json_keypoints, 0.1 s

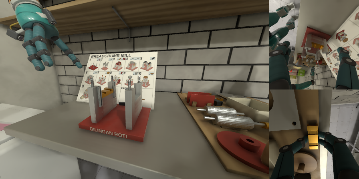R 305 -749 26, 1 1 -100, -59 -81 -1, 23, tips 0 -23 146, 12 17 147, -12 18 147. L 531 69 196, -13 -41 -90, 96 -28 -1, 126, tips 0 75 146, 12 -74 147, -12 -74 147. Base. Head -20 14. Camera 196 -31 186, 91 -33 -24, -34 -94 0
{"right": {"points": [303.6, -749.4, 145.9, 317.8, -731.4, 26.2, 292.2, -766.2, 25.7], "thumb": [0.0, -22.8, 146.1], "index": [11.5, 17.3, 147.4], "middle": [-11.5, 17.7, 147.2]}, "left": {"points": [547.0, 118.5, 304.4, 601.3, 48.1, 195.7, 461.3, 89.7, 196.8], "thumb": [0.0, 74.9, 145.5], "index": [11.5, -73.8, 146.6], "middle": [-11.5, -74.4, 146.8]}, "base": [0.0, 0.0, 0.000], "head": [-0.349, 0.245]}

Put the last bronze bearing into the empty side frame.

{"right": {"points": [303.8, -749.5, 143.8, 312.2, -738.8, 23.9, 296.9, -759.7, 23.8], "thumb": [0.0, -5.6, 139.0], "index": [11.5, 5.8, 142.4], "middle": [-11.5, 5.7, 142.4]}, "left": {"points": [546.9, 118.0, 304.6, 601.2, 47.6, 195.9, 461.4, 89.2, 197.1], "index": [11.5, -74.4, 146.4], "middle": [-11.5, -73.4, 147.0]}, "base": [0.0, 0.1, 0.000]}
